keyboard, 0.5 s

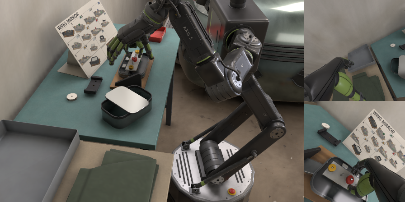R -82 878 1446, 1 100 1, -98 1 18, 35, tips 15 22 124, 24 72 125, 6 72 125, -10 40 66, -22 39 60. L -57 518 843, 0 100 0, 100 0 8, 96, tips 15 12 123, 21 -106 124, 4 -106 125, -13 -107 122, -28 -104 102. Base. Camera 1791, 1 63 77, 100 -1 0

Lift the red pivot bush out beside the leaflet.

R> f15 s1 x17 thumb 0 9 0 index 0 -8 0 middle 0 -10 1
